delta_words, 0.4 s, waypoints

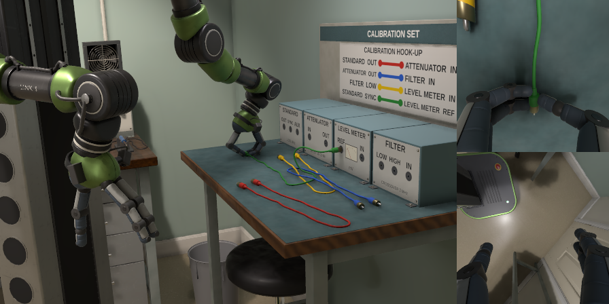R -208 329 805, 20 97 -10, 87 -23 -44, 126, tips 0 -75 146, 12 74 147, -12 74 147. L 38 419 1626, -2 100 5, -93 0 -37, 6, tips 0 14 126, 12 -9 128, -12 -10 129. Base. Camera 1257, -1 24 97, 100 5 0

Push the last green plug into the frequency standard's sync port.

R right 1 away 1i500500500m500500500 L right 5 up 27 away 4 cw 11 close 6t500487493i500510495m500512494 B500500500
